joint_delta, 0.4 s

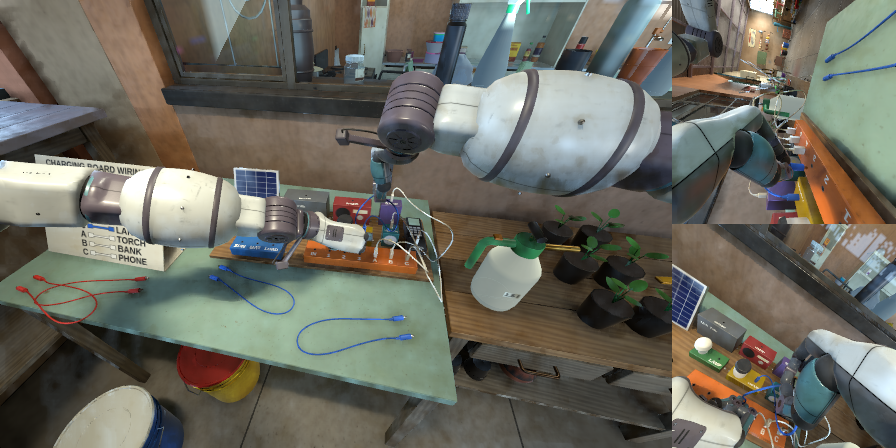R joints 122 37 -87 115 57 -85 79, 724 -24 252, 0 0 -100, 100 0 0, 0, tips 24 48 134, 28 64 136, 9 55 80. L joints 120 49 -114 114 51 -4 -22, 712 13 103, 67 -31 -68, 25 95 -18, 0, tips 21 -46 154, 25 -67 156, 9 -55 84. Torso joints 408. Base. Camera 229 12 587, 75 10 -66, 14 -99 0

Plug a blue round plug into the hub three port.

R500499500500500500500500t501505498i501496498m500500500 L539481450490531523514500t501490497i501508498m500501499 B500500500
